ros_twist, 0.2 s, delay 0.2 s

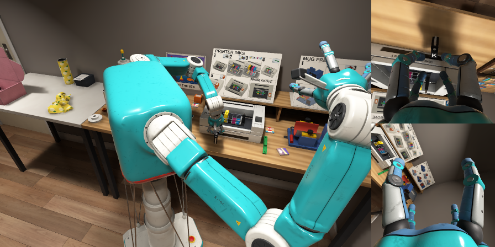R 361 -399 1456, 61 78 -10, 74 -53 41, 126, tips 0 -73 123, 72 0 123, 0 72 123, -72 0 123. L 390 136 932, 25 28 -93, -92 -25 -32, 46, tips 0 30 123, 30 0 123, 0 -29 123, -29 0 123. Base. Camera -93 -723 1665, 27 77 -58, 94 -34 -1

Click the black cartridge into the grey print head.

right_twist: {linear: {x: 0.000, y: 0.000, z: 0.000}, angular: {x: 0.00, y: 0.00, z: 0.00}}
right_gripper: {position: 0.126}
right_thumb: {thumb_x: 0.000, thumb_y: 0.000, thumb_z: 0.000}
right_index: {index_x: 0.000, index_y: 0.000, index_z: 0.000}
right_middle: {middle_x: 0.000, middle_y: 0.000, middle_z: 0.000}
right_ring: {ring_x: 0.000, ring_y: 0.000, ring_z: 0.000}
left_twist: {linear: {x: -0.002, y: -0.001, z: -0.008}, angular: {x: 0.00, y: 0.00, z: 0.00}}
left_gripper: {position: 0.046}
left_thumb: {thumb_x: 0.000, thumb_y: 0.000, thumb_z: 0.000}
left_index: {index_x: 0.000, index_y: 0.000, index_z: 0.000}
left_middle: {middle_x: 0.000, middle_y: 0.000, middle_z: 0.000}
left_ring: {ring_x: 0.000, ring_y: 0.000, ring_z: 0.000}
cmd_vel: {linear: {x: 0.000, y: 0.000}, angular: {z: 0.00}}
